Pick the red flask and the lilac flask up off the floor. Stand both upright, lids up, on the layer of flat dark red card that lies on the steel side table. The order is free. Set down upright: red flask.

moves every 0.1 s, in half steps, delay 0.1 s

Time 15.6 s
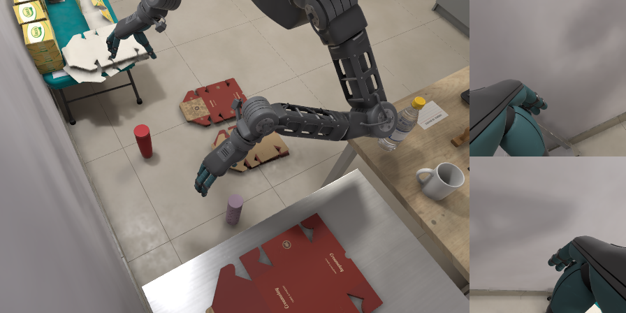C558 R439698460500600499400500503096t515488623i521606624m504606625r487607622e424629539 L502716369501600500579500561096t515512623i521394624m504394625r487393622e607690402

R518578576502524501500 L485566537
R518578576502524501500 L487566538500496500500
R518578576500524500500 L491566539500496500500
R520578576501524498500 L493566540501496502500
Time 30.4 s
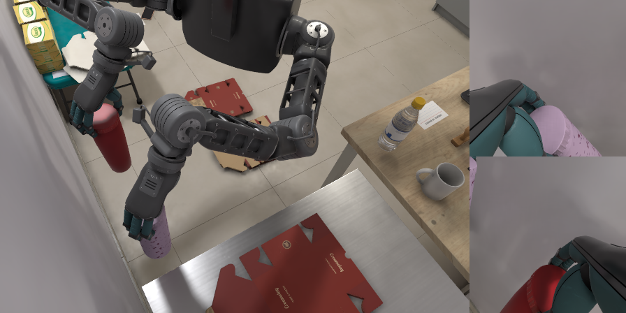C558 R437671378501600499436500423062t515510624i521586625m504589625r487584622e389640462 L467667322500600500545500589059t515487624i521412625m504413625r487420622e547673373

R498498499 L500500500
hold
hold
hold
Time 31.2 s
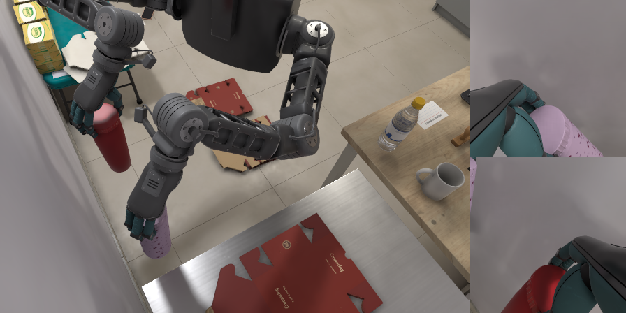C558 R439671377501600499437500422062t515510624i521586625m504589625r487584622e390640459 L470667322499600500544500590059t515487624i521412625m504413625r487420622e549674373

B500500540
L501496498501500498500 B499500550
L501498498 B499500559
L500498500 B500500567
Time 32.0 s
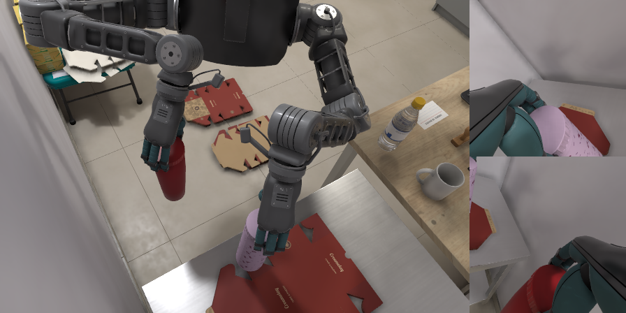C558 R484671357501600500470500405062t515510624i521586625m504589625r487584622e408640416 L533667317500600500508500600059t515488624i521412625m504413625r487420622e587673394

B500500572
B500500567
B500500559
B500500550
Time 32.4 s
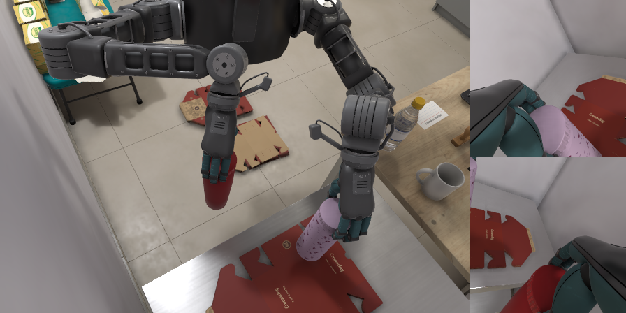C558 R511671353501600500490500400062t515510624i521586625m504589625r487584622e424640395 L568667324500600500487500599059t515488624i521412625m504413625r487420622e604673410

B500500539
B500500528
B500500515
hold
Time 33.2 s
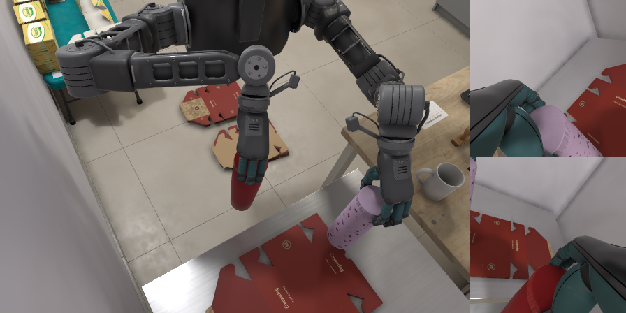C558 R523671354501600500499500400062t515510624i521586625m504589625r487584622e433640388 L582667330500600501478499598059t515488624i521412625m504413625r487420622e611673419

R502490478499496502500 L502498494498504499500
R503488459499492502500 L498498491498508499500
R505486439500490500500 L497498487500512500500
R507484421500486500500 L493496481500516500500t505453484i498532494m502520495
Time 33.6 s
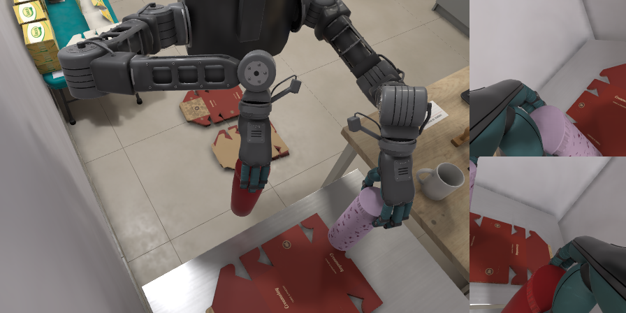C558 R524670345500600500505500400062t515510624i521586625m504589625r487584622e434641387 L582667328500600500484500599059t515488624i521412625m504413625r487420622e610673419

R511484408500484500500 L490496476498518499500e500482500
R515486400498484499500e516504496 L487498473498520501500e496478499
R518490397498484499500e541508487 L483500470499520502500e485482494
R520492398498486501500e554510486 L476504468500518500500
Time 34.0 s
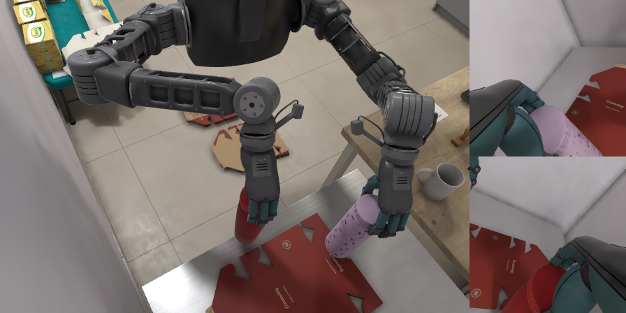C558 R527668325500600501517501401062t515510624i521586625m504589625r487584622e441642384 L579667323500600500499500600059t516488624i521413625m504413625r487420622e608669418

R522498398498486501500 L472506467498518499500
R525502403498488499500 L471508469498516499500
R527508412498490499500t500545487r503491499 L473512472499514502500
R524514428498490499500 L474516474499512502500
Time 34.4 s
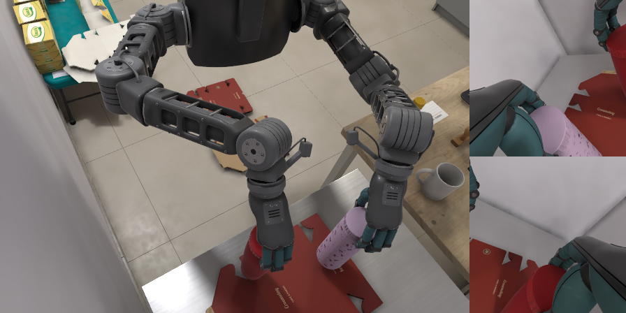C558 R531669304500600501526501403062t515510624i521586625m504589625r487584622e456645382 L572670316500600500512500599059t516488624i521413625m504413625r487420622e601666415

R519516447 L479520478498508499500
R513516462498496499500 L485520486498504499500
R509514475 L490520491500502500500
R506514485 L495518495500502500500
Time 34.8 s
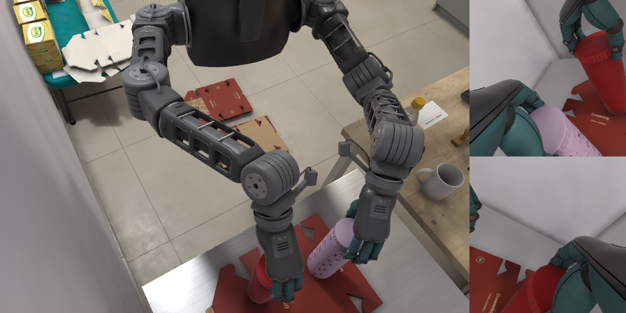C558 R534673295500600500529500404062t514510624i521586625m504589625r488585622e465648381 L568674313500600500516500599059t516488624i521413625m504413625r487420622e598667414

R504512493 L497516495
R501506496 L499508496t504454485i499531495m501519496
R501506498 L501502498
Rt504546487m501483498r502492499
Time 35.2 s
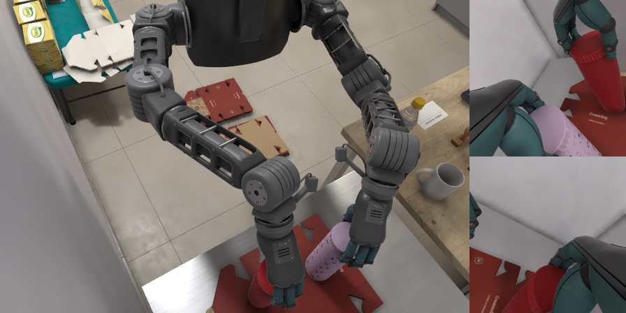C558 R535674294500600500529500404062t513510624i521586625m504588625r488585622e466649381 L568677312500600500516500599059t516488624i521413625m504414625r487420622e598668414

hold
hold
R500496500 L500498500
hold
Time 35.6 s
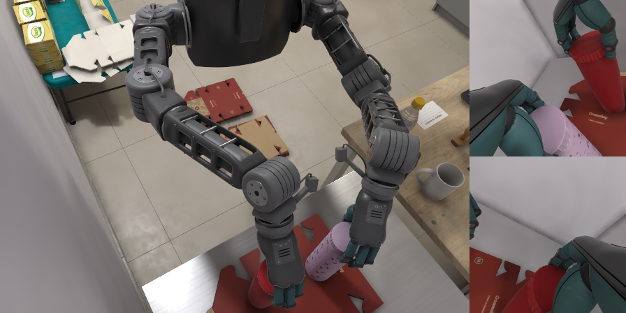C558 R535674294500600500529500404062t513510624i521586625m504589625r488585622e466649381 L568676313500600500516500599059t516488624i521413625m504413625r487420622e597668414

hold
hold
Rt504545487
hold
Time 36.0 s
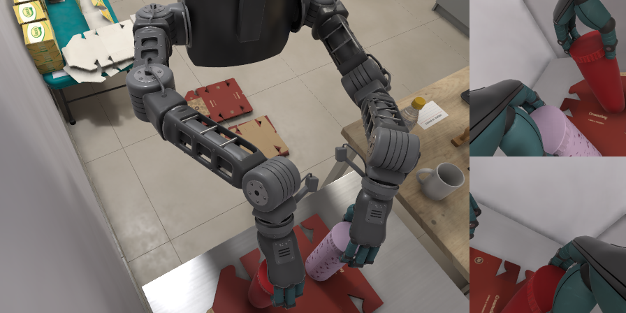C558 R535674294500600500529500404062t514510624i521586625m504588625r488585622e466649381 L568676313500600500516500599059t516488624i521413625m504413625r487420622e598668414

hold
hold
hold
R501500498t503537492i498479498m501487499r502493499 Lt502461490i499525497m501516497
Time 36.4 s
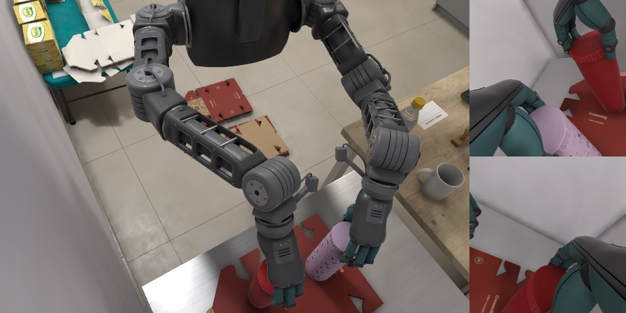C558 R535674294500600500529500404062t514510624i521586625m504588625r488584622e466649381 L568676313500600500516500599059t516488624i521413625m504413625r487420622e598668414

Rt501515499i499492500m500495500r501497500 Lt500485498i499510500m501506499
Rt500499500i500501500m500501500r500501500 Lt500501500i500499500m500499500r500499500
Rt499497500i500503500m500503500r500503500 Lt500503500i500497500m500497500r500497500
Rt499496499i500505500m500505500r500506500 L500500500t500504500i500495500m500495500r500494500
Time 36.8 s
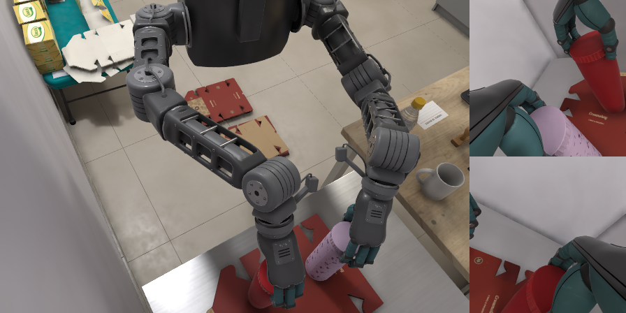C558 R535674294500600500529500404067t515506624i521588625m504590625r487586622e466649381 L568676313500600500516500599064t515491624i521410625m504412625r487419622e598668414

Rt500484499i500515500m500516500r500514499 Lt500518499i500485500m500485500r500484500
Rt501484499i500511500m500511500r500514500 Lt500516499m500486500r500485500
Ri500503499m500504499r500506500 Lt500509500i500490498m500492500
R499498502t501495500i500502500m500501500r500506500 L500500500t500506500i500494498m500495500r500491500
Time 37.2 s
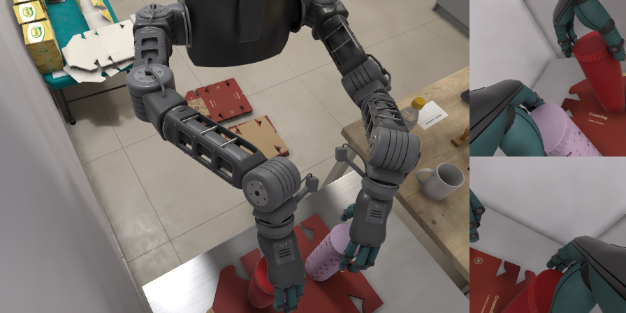C558 R535674293500600500529500404095t515491623i521599626m504602625r487600622e466649381 L568676312500600500516500599094t515506624i521396625m504397625r487403622e598668414

R499492502t500496499i500507498m500504500r500507500 L500490500t500506499m500496500r500490500
R500480500502498501500t500498500 L501474502i500497499
R502458501 L501452502i500501500
R501436504500500500500 L501434502i500502501
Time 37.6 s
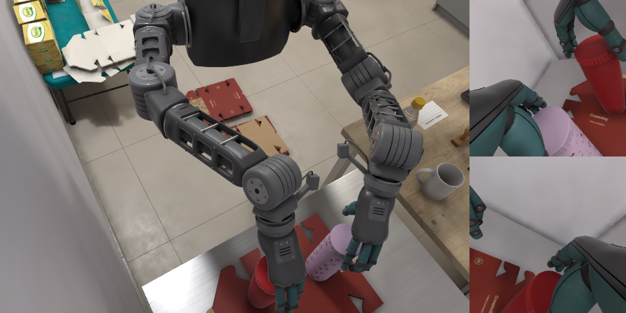C558 R535669294500600500530500405096t515487623i521602625m504606625r487607622e469647382 L568671313500600500516500599096t515512623i521392623m504394625r487394622e596664414

R494424521i500504499 L503422519
R487424540 L505424541
R481446553 L507446558
R479472561 L509474565
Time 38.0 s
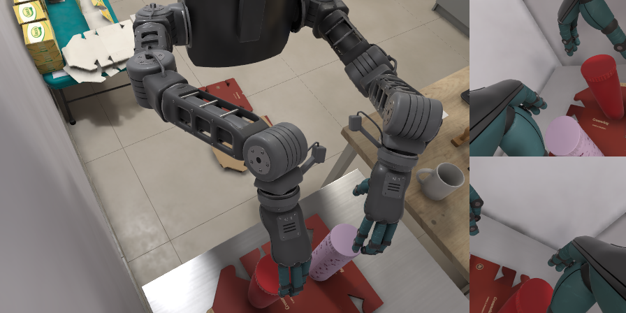C558 R533655301500600500530500405096t515487623i521606624m504606625r487607622e464640384 L569656321500600499516501599096t515512623i521394624m504394625r487394622e599659415

R481490555 L509492557
R487496540 L507498543e540516513
R494500521 L504500524e526502509
hold
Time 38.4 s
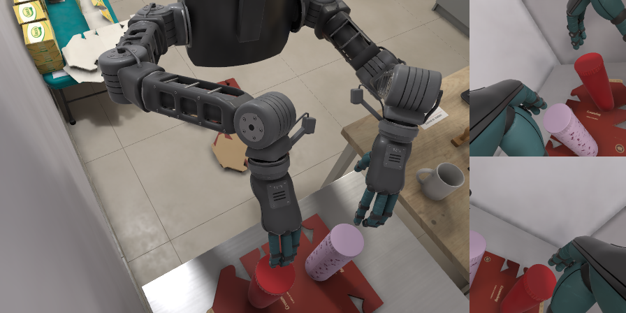C558 R530653310500600500530500405096t515487623i521606624m504606625r487607622e454639384 L571655330500600499516501599096t515512623i521394624m504394625r487394622e608663418

hold
hold
hold
hold
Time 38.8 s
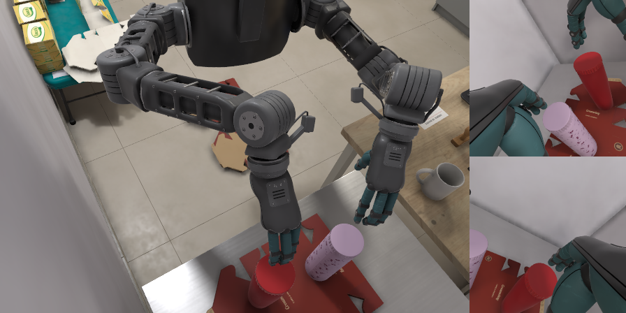C558 R529653310500600500530500405096t515487623i521606624m504606625r487607622e454639384 L571655330500600500516500599096t515512623i521394624m504394625r487394622e608663418

hold
hold
hold
hold
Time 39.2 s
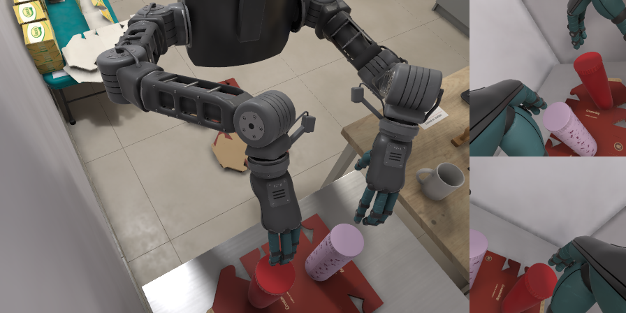C558 R530653310500600500530500405096t515487623i521606624m504606625r487607622e454639384 L571655330500600500516500599096t515512623i521394624m504394625r487394622e608663418

hold
hold
hold
hold
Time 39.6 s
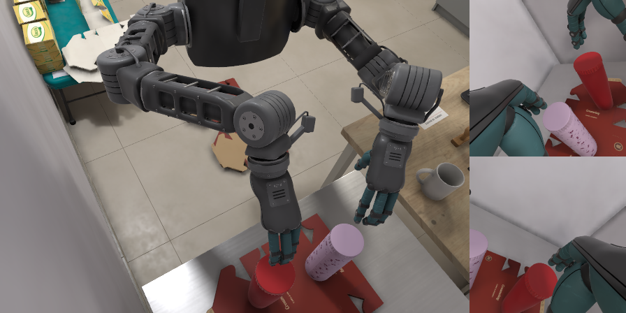C558 R530653310500600500530500405096t515487623i521606624m504606625r487607622e454639384 L571655330500600500516500599096t515512623i521394624m504394625r487394622e608663418

done
